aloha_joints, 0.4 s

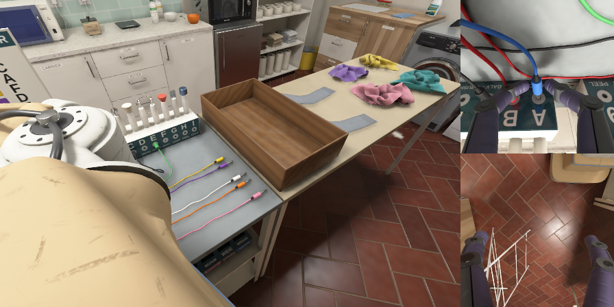R joints -30 146 23 111 -51 35 60, 365 -367 252, 0 0 -100, 0 100 0, 126, tips 0 -74 146, 0 74 147. L joints 91 134 -118 109 -49 -32 56, 13 708 46, 1 45 -89, -100 1 0, 20, tips 0 18 146, 0 -18 147. Torso joints 537. Base. Head 55 44. Camera 63 69 591, 41 59 -70, 82 -57 0
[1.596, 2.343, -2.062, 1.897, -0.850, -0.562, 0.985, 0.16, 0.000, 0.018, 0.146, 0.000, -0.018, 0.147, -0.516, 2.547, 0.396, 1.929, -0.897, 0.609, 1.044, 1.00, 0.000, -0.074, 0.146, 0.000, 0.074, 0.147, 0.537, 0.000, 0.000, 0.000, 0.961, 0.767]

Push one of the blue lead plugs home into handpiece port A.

[1.595, 2.343, -2.062, 1.897, -0.849, -0.561, 0.984, 0.00, 0.000, 0.011, 0.146, 0.000, -0.010, 0.147, -0.515, 2.547, 0.396, 1.931, -0.897, 0.609, 1.045, 1.00, 0.000, -0.074, 0.146, 0.000, 0.074, 0.147, 0.537, 0.000, 0.000, 0.000, 0.959, 0.767]
